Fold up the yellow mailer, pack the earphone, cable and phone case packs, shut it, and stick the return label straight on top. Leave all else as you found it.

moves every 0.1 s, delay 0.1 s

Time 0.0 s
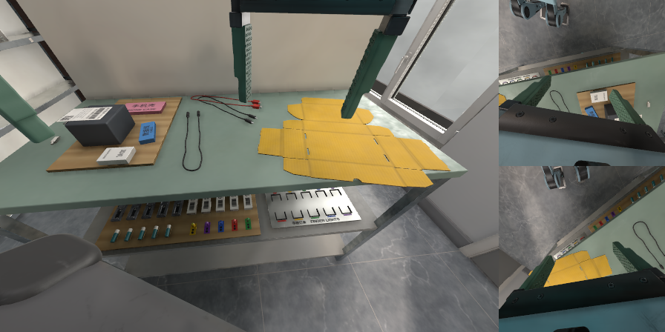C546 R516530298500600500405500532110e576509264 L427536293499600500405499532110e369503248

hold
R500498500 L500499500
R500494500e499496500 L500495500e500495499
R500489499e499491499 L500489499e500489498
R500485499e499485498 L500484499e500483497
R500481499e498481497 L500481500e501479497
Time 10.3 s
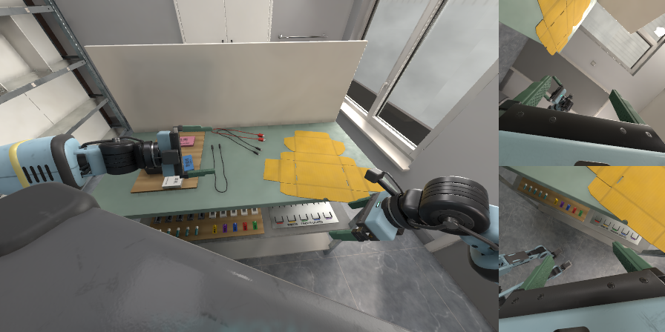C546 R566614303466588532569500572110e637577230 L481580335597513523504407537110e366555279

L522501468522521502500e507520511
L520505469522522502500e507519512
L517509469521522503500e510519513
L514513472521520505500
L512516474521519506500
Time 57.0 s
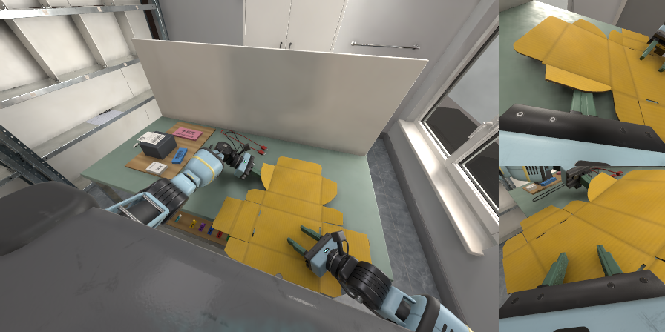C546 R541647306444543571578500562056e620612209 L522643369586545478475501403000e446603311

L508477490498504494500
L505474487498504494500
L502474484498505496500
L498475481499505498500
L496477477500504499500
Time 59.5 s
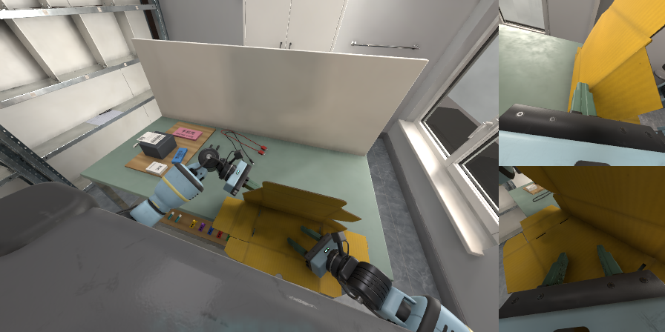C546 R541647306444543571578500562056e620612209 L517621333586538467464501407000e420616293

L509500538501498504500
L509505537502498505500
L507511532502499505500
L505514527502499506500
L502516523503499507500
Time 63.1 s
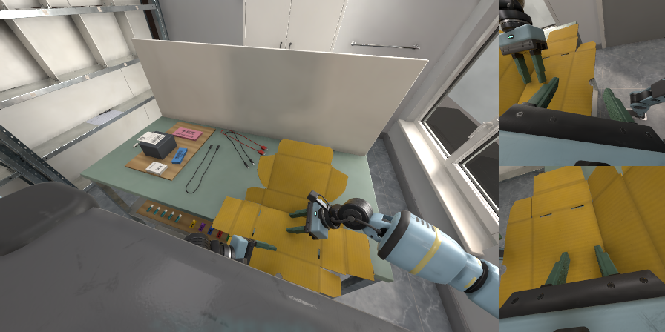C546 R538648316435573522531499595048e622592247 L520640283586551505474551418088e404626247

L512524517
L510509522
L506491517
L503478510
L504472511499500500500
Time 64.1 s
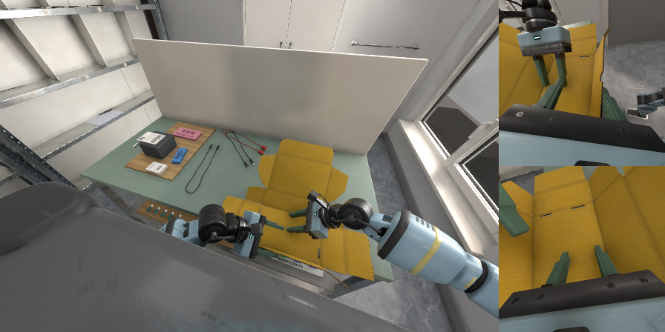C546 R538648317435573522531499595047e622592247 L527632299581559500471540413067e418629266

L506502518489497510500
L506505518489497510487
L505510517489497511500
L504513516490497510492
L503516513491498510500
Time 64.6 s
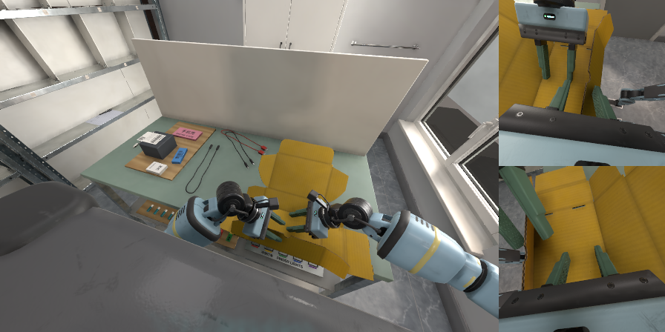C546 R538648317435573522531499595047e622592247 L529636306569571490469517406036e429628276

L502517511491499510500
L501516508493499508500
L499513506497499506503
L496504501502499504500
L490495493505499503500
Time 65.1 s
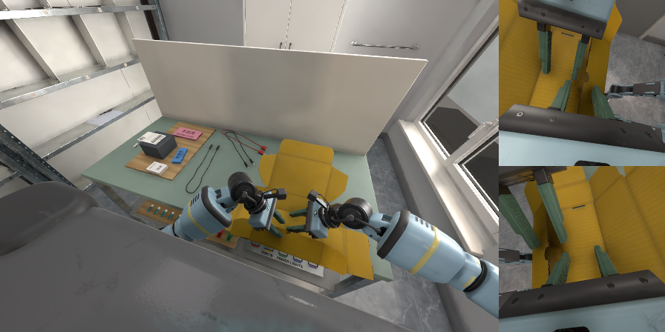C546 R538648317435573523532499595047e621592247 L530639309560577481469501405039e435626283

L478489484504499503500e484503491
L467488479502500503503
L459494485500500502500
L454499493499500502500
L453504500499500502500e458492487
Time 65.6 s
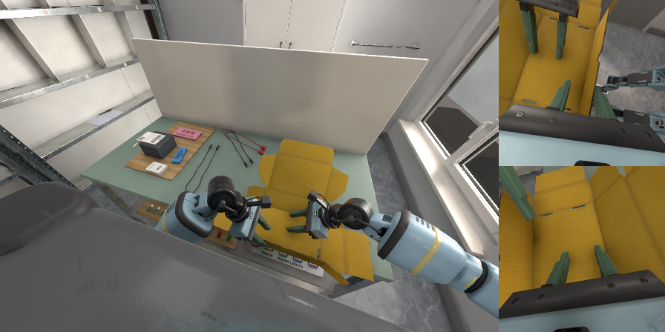C546 R538648317435573522531499595047e622592246 L514635301557580485470503405042e424626278

L454509504499500502504e460490485
L459518507499500502500e463489485
L465524510499500502500e470490487
L479518507
L494506503500500501500
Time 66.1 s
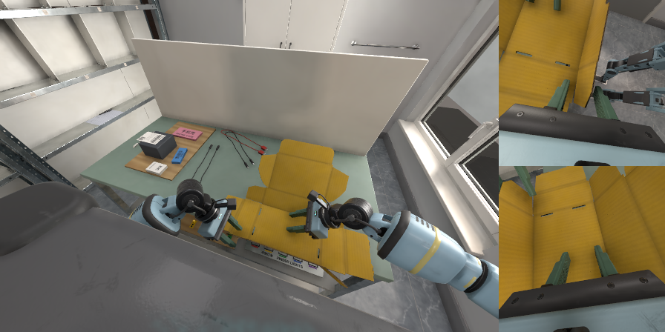C546 R538648317435573522531499595047e622592246 L493643304555582484470501405046e403621270

L500501501
hold
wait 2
L500500499
hold
hold
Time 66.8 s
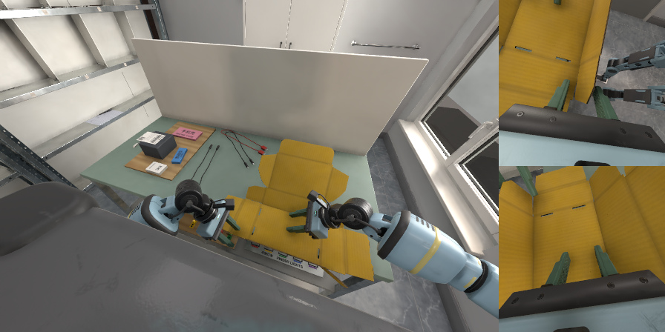C546 R538648317435573522531499595047e622592246 L492643304554583484470501405046e402621270

hold
L504499516500501500500
L508497531500502500500
L513496532500502500500
L518497524
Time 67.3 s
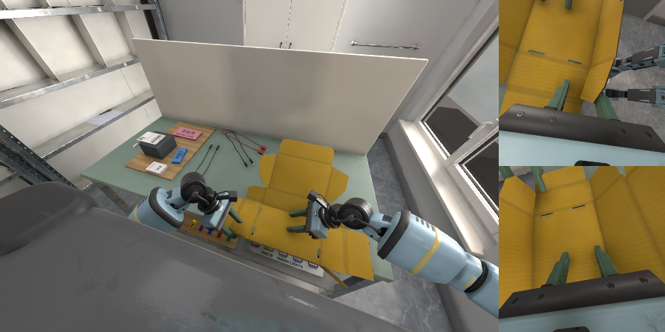C546 R538648317435573522531499595047e622592246 L495642313554583483468501405046e407620278

L521498516
L522499511
L523499506
L524498501e522505505
L524498495e521506501
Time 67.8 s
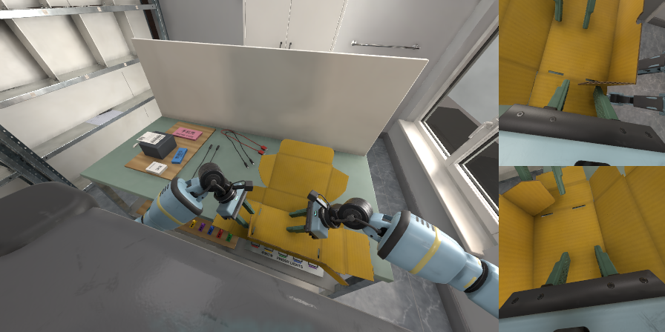C546 R538648317435573522531499595047e622592246 L506641318553583482468501405046e417621284

L522500490
L519501486
L516503482
L512504480
L507504486500500499488
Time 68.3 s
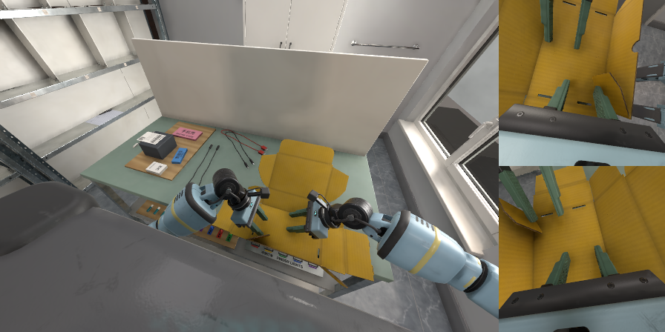C546 R538648317435573522531499595047e622592246 L517642310554583483468501405045e426625282

L496501510499500498500
L486498534499500497484
L476497543498500497500e489490512
L469497541498500496489e484491509
L462499533499500496500e477491504
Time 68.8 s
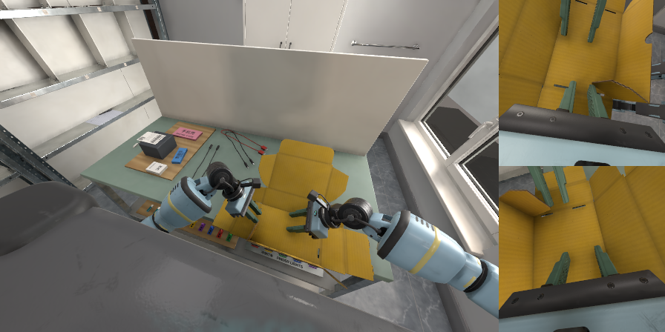C546 R538648317435573522531499595047e622592246 L508641325558579481468501405011e421621286

L459501528499500496489e476491501
L467501532498500496500
L479502539498500497500
L495501542499500498500
L509501541
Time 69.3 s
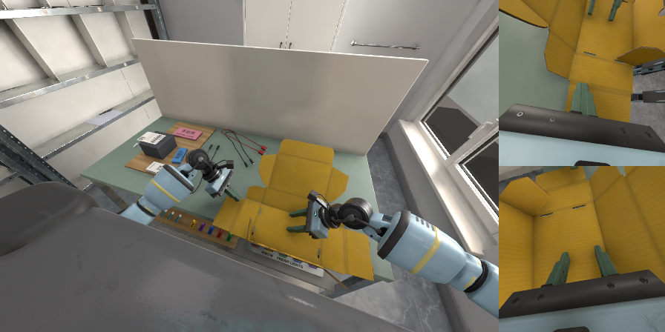C546 R538648317435573522531499595047e622592246 L494641344563575479468500405000e416615293

L516501541
L519502538
L527504520e530495514
L531506499
L516503482
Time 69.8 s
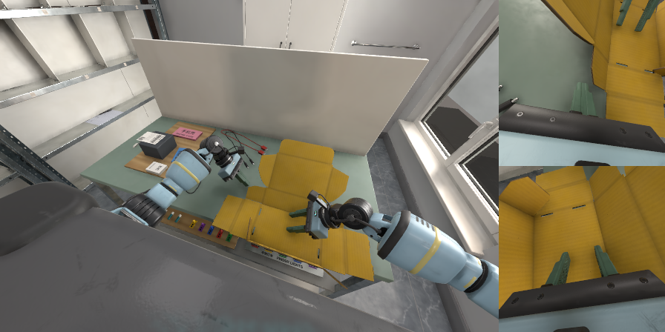C546 R538648317435573522531499595047e622592246 L504642358563575479468500405000e429610303

L496497473501499500500
L490493466501495501500
L497489462501491502500e477516471
L506489465501489502500
L513492472500488502500
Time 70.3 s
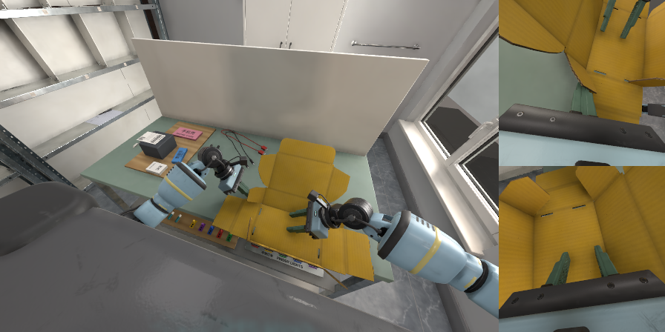C546 R538648317435573522531499595047e622592246 L505639341563576486477502403000e423617293

L519495479499486499500
L524497485499484496500
L527501491500483494500
L529504496501485494500e519515480
L527508500500491497500e522510488
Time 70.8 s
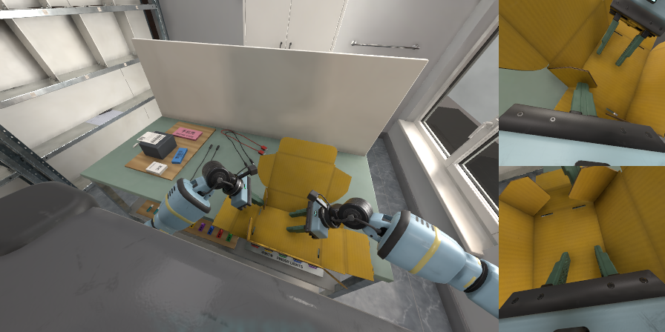C546 R538648317435573522531499595047e622592247 L517637332569572505506501400000e424624282

L523510504
L516511504
L509511500499499500500
L499501491495494498500
L490489483491489497500
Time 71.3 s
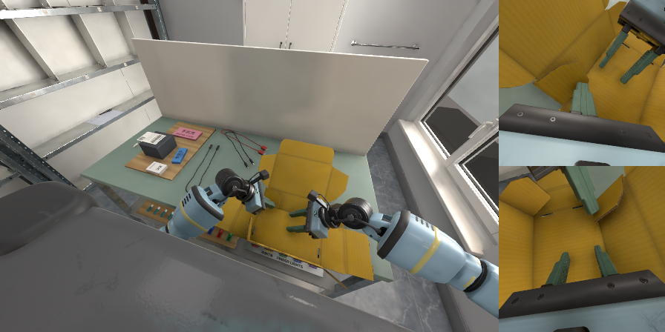C546 R538648317435573522531499595047e622592246 L525641331570571509515497401000e432628278

L481485483489486496500
L475486487489485496500
L472490491489486497500e486505478
L471492494488486496500e487504478
L471495494488486496500e485503477
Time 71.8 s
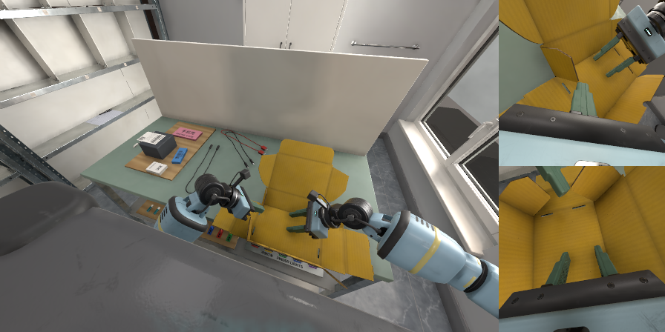C546 R538648317435573522531499595047e622592246 L512634324573567513539475412000e424631265

L470497493489487497500e484501476
L470500491489487497500e485501473
L471502489488486496500
L475505484488486496500
L480506479489486496500
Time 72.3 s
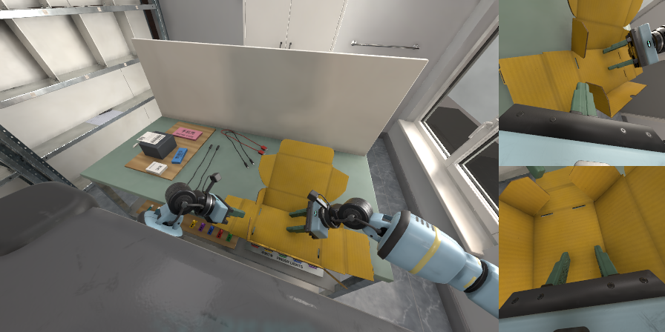C546 R538648317435573522531499595047e622592246 L496634318574565518557453432000e417631249

L485509475489486497500
L489512473489486497500
L493515473489486496500
L495518476488486496500e511493454
L498525484488486496500e516494462
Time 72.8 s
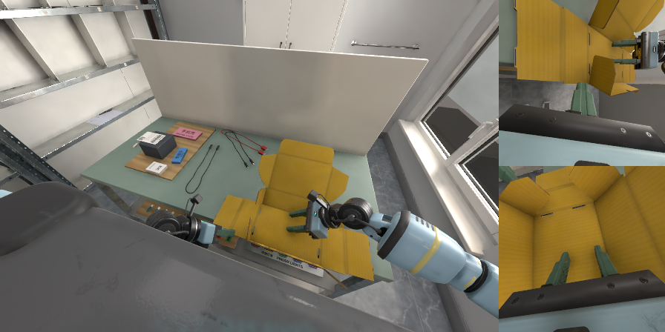C546 R538648317435573522531499595047e622592247 L490640305573564523567438458000e416629229

L501528491489488497500e516496472
L501519497494493499500
L500506500498497499500
L500501500
hold
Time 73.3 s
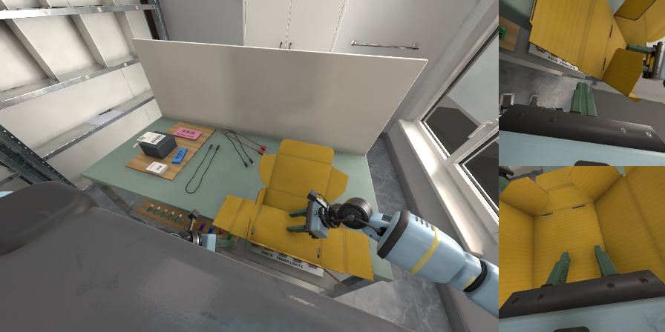C546 R538648317435573522531499595047e622592247 L490649302573563526568431477000e422627216

L501503502
L502517510501500500500
L504529517
L505521519501499500500
L504505517
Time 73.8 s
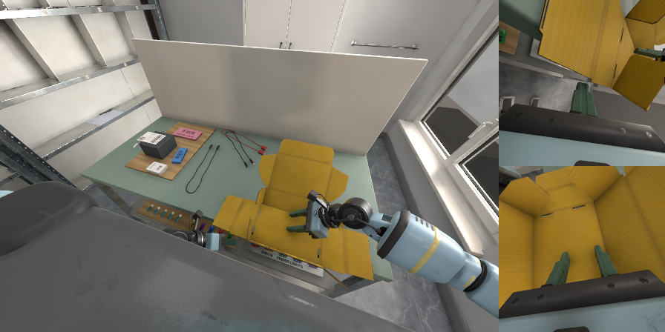C546 R538648317435573522531499595047e622592247 L491657307573563527569431476000e423629219

L501489511
L497479506
L497471503499501500500
L501467502498502501500
L508465501497503503500
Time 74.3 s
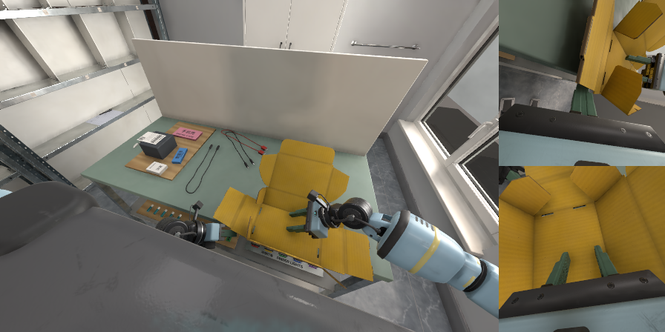C546 R538648317435573523532499595047e622592247 L491646311573564525569431476000e424631227

L514468498496505506500
L516476497495506508500
L517484496494507510500
L519490495494508511500e512504544
L514496497494507510500e502500542
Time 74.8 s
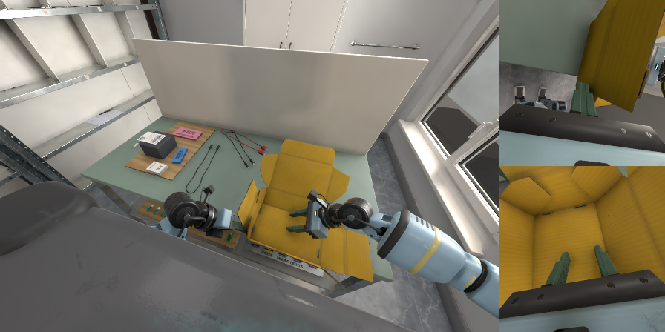C546 R538648317435573523532499595047e622592247 L499635309564576513576440474000e428634243

L497501500494505506500e481494532
L482503501495503502500e463489520
L478501488494504503500e458486516
L483494475494505507500e465485519
L496481478499503508500e481486531
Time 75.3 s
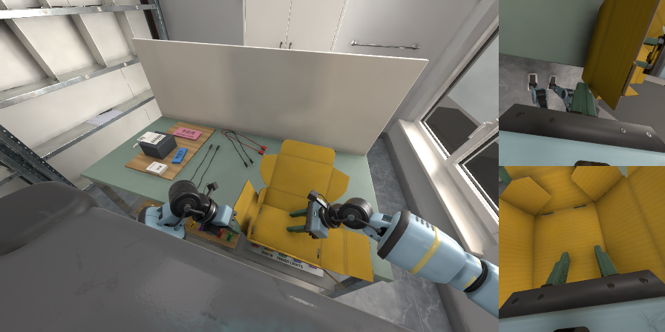C546 R538648317435573522531499595047e622592246 L494635304556583499580446473000e416630259

L509471488503500508500e500488544
L521473496505499507500e518489552
L529480501505499507500e529488553
L535490503505499507500e535487548
R499509498 L538496507506500507516e536483544
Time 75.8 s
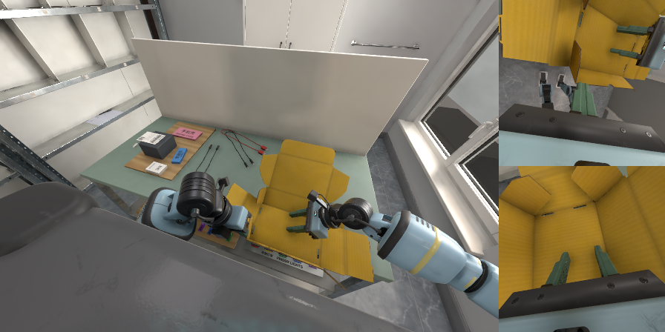C546 R538648317435573522531499595047e622592246 L503623299543590504587460470000e418623282

R499504497 L536499515508505507500e530475544
R502499496 L534500523510510506530e524467546
R518498488500500498500 L533506526511513506500e521465541
R535498481500500498500 L530513523511513507519e520470530
R542499477 L525523518511513507500e516482515
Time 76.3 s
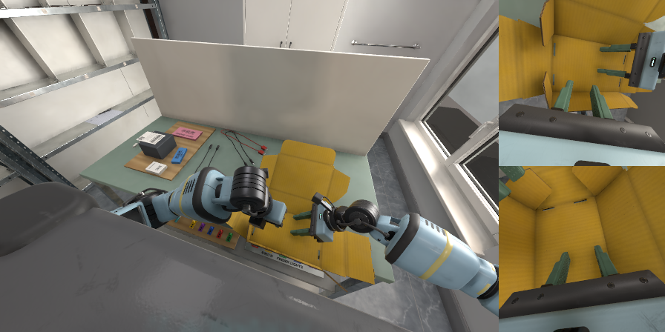C546 R544647312437575522531499595047e624591243 L522624308532594515585479452040e434608306

R542501475499500499500 L520534513511514506519e512495504
R541500474499501498500 L516539511511514506500e511502499
R541498474499501498500 L514538510511513506500
R540496473499500498500 L508529506506508504500
R538497471499500498500 L503521501
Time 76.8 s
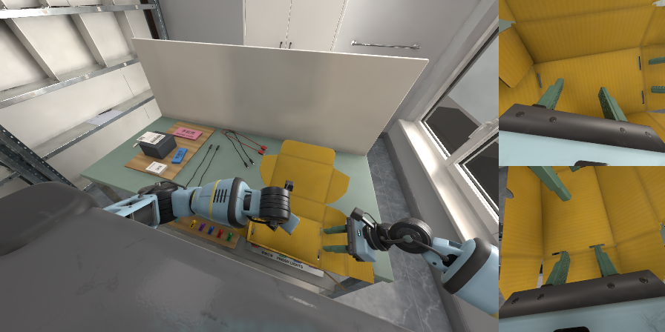C546 R569646298440577522532498595047e638582221 L532643316525593528572501431066e443605310

R531497466499500498500 L500515500
R521497462499500498500 L499511499500500499500
R506500458 L498508499
R491503457499500498500
R478505463498501498500
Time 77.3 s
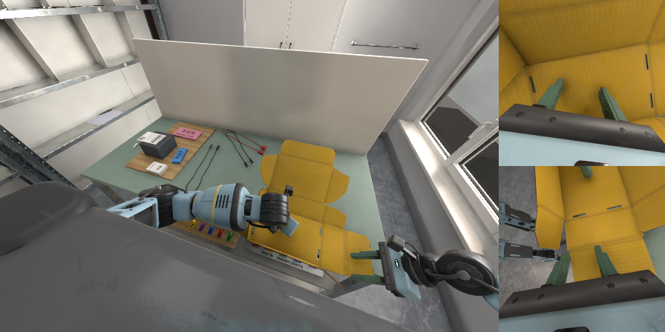C546 R578645279443579521533498595047e642574206 L533647317527592528572500431066e442606309

R469506473499501498497
R462507492499500498500
R461507509499500498500e493523529
R475505511
R491501505
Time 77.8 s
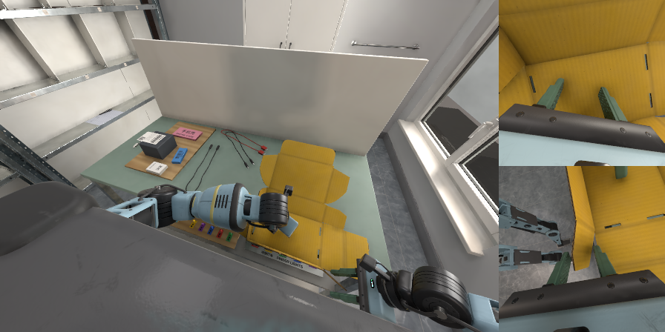C546 R560648272446581520533499594044e641579207 L533647316527592528572499431066e442606309

hold
hold
hold
hold
R512500507500501501500
R523500516500502501500
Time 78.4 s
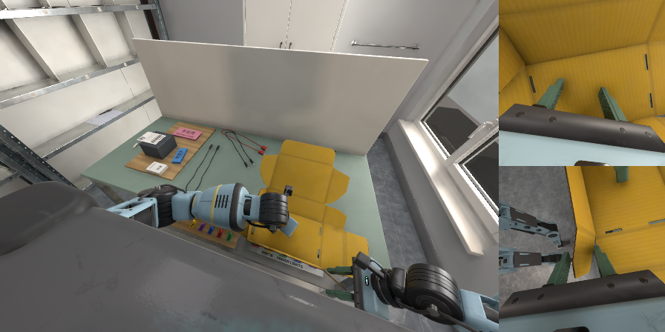C546 R559648273445581520533499594044e640580209 L533647317527592528572499431066e442606309

R522498525500502500500
R515495532
R507494532
R500496526
R495498522
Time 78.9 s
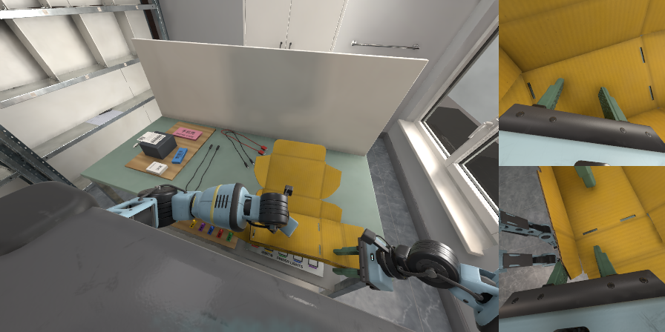C546 R567647286446581521535499594044e640579214 L533647317527592528572499431066e442606309

R491498520
R486497518
R480496516
R474496514 L500508498
R471496512e492507520
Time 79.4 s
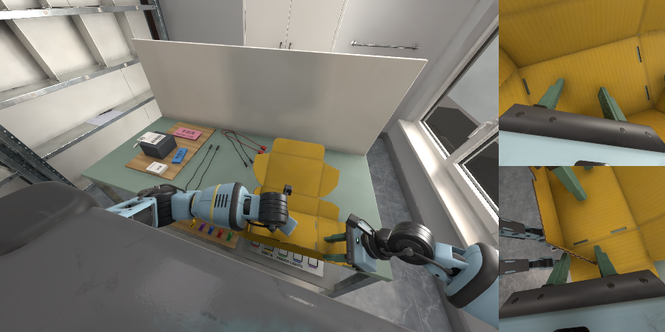C546 R561646295447582520534499594046e637583224 L532646317526592528573500431065e441606309

R470497506
R470500500
R471502495
R479503494500502502489
R502502505501501503500
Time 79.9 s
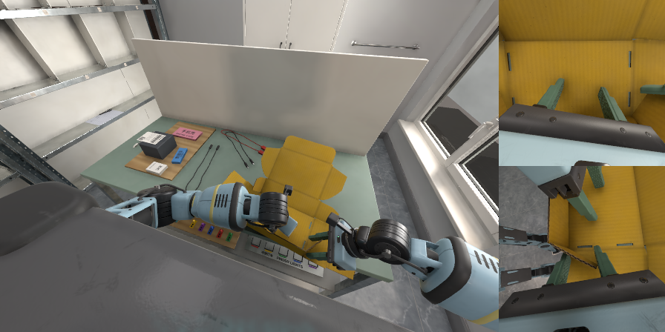C546 R548646294447582520535499594038e633587231 L532646317526592528572500431065e441606309

R528499520502501505485
R547497523503502505500
R553496516503502504487
R553499503502501503500
R550501496502500504489
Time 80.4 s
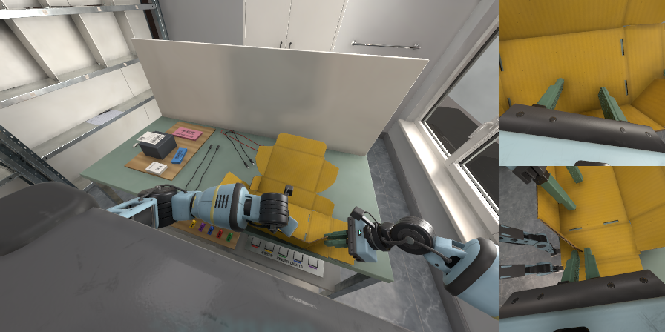C546 R567645300441578523535499594012e636583225 L533646317527592528573500431066e442606309

R546502503502500504500
R542502516501500504500
R531501529501500502500
R520500538
R514500541e488504535
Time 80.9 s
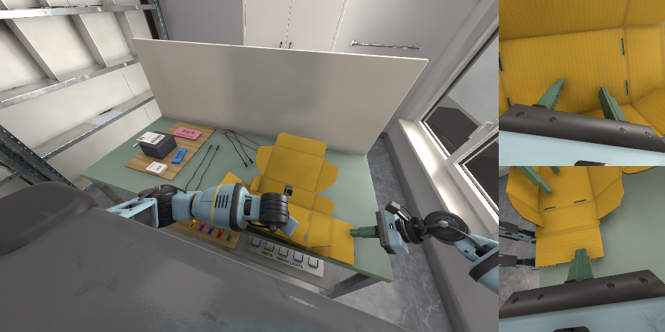C546 R589646308437574524535499594000e637583221 L533646317527592528573500431066e442606309

R510500541
R492502532
R474506518
R477503496
R487498477500502500500
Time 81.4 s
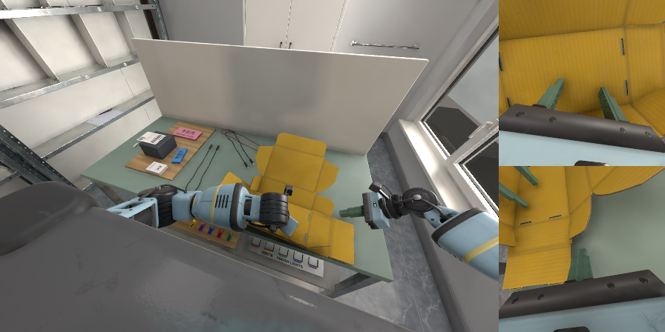C546 R585647324437574524535499594000e630586238 L533647317527592528573499431066e442606309

R486492468500506499500
R479489468499509498500
R474489477499511498500
R473491487499512499500
R473494497500514502500
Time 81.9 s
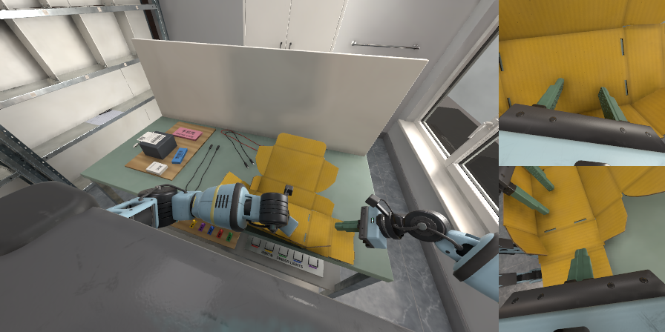C546 R573642309444576534550498586000e637581224 L533647317527592528573500431066e442606309

R474497505502516504500
R474500511503517505500
R475503516503516504500
R480507518502510503500
R486509517
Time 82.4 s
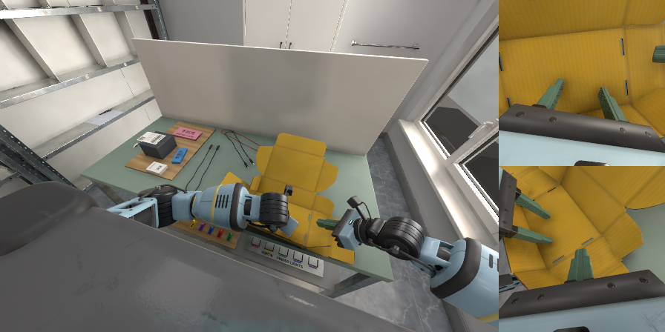C546 R560642314450570551571499571000e635586226 L533647317527592528573500431066e442606309

R491511512
R493510506500499499518
R495501495497496495500e500495509
R496490485494493490533
R497483483492492488500
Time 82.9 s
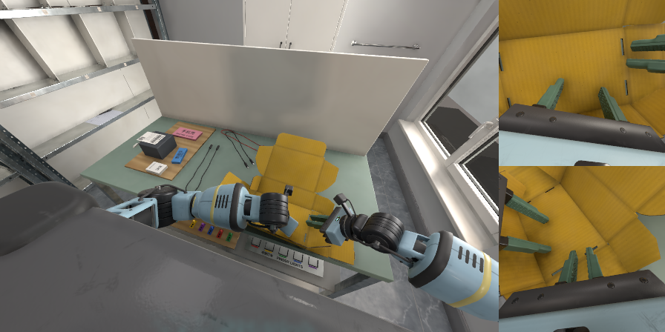C546 R555644316452574547569498573025e630590232 L533646317527592528573499431066e442606309

R497481484492491488523
R498479486492490489500
R500479488492491489523
R502478489492491488500
R504479489492491488522
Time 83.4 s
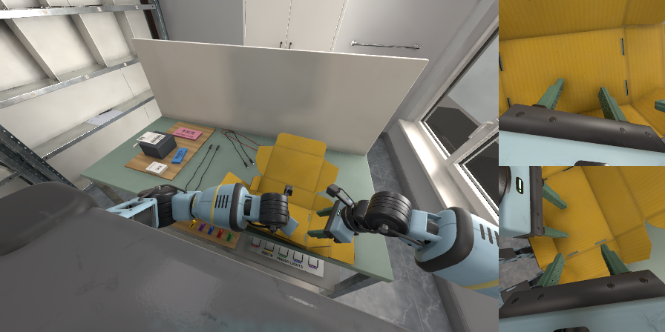C546 R555633308464589529554495584073e632581240 L533646317527592528573500431066e442606309

R510482490492491488500
R517488491492491489522
R522494493492491489500
R522498495492492489500
R514499497495495493500
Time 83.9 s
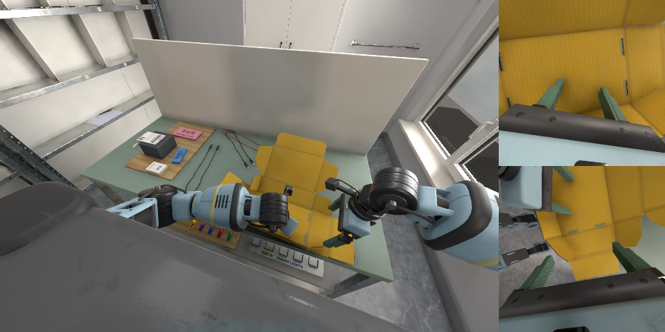C546 R563626304481598510538498592109e631572247 L533646317527592528573500431066e442606309

hold
hold
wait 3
R499501501
hold
R500501500
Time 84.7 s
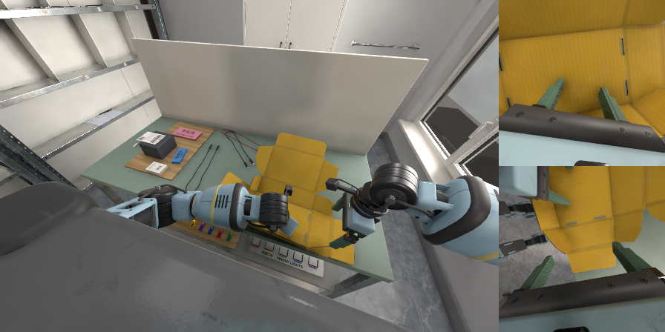C546 R565626303485599507536499593109e631570248 L533646317527592528573499431066e442606309

hold
hold
R490507511503500507485e498504501
R481513522506501514471
R478517525506501516500
R479519524507501516478
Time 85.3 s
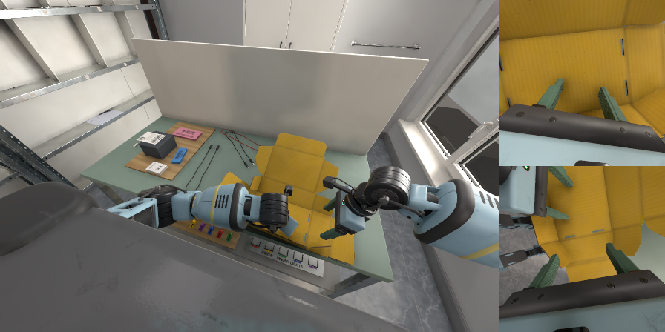C546 R558631310469594513537499593080e629575248 L533646317527592528573499431066e442606309

R480523522507502517500
R482525520507502517484
R483527520507501517500
R484526518507501516500
R490522511505501510500
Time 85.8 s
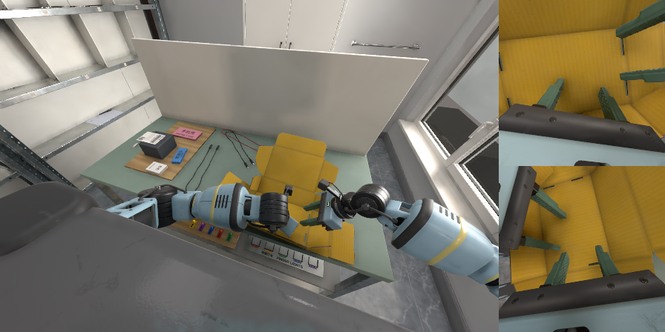C546 R548645321443578525539499592050e624589246 L533646317527592528573499431066e442606309

R497517504 L498505498
R500513501 L498496498
R500512499 L498487498
R502512497 L500487500
R504513493499499499500
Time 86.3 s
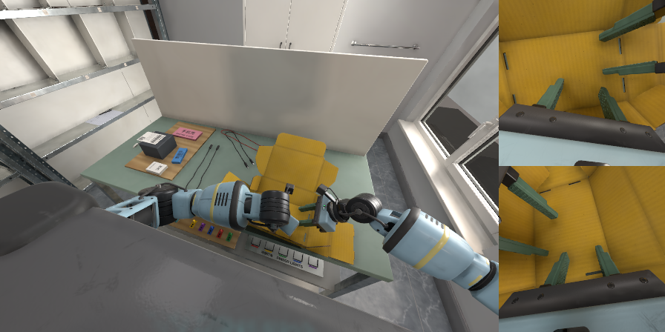C546 R548648323439575527540499592050e623592245 L532643316526593528572501431066e443605310

R507513486499497498500
R511513480499496497500
R513513475499495497500
R514514474499495497500
R513514474498495497500
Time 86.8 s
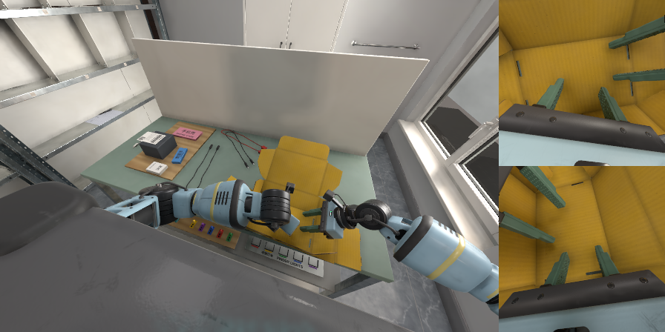C546 R551648316437574525536498593049e626592240 L532643316525593528572501431066e443605310

R512514477498495497500
R508514483
hold
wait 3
L501499500
L502499500
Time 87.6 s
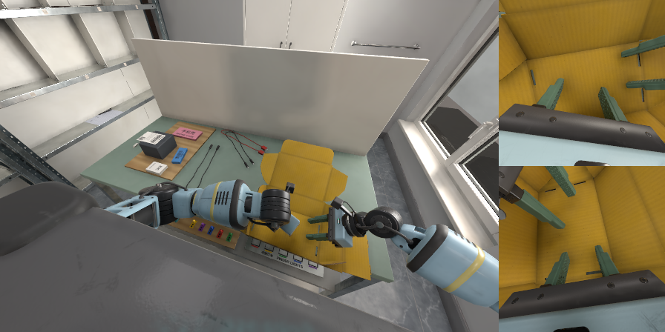C546 R554648311436574523532499595049e629591235 L532643316525593528572501431066e443605310

hold
hold
hold
L499506504500502500500
R503512493 L498512507500504500500
